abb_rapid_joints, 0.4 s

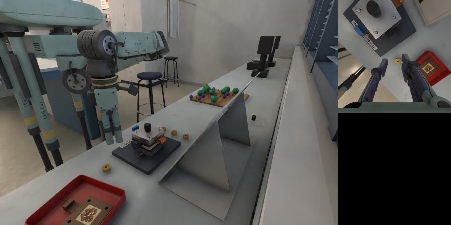R joints -49 110 75 125 65 91 -133, 573 -115 122, 0 0 -100, 81 -59 0, 36. Torso joints 562. Base. Camera 953 -372 386, -52 75 -42, 82 57 -1
MoveAbsJ [-48.8,109.6,74.9,124.9,65.3,90.8,-132.5], vmax, fine, tool0;
g_MoveTo 36.3;
Set_torso [562.0];
Set_base [0.0,0.0,0.0];

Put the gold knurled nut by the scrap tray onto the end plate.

MoveAbsJ [-41.7,107.8,84.7,128.2,72.6,83.2,-143.2], vmax, fine, tool0;
g_MoveTo 37.1;
Set_base [-0.2,-0.2,0.0];
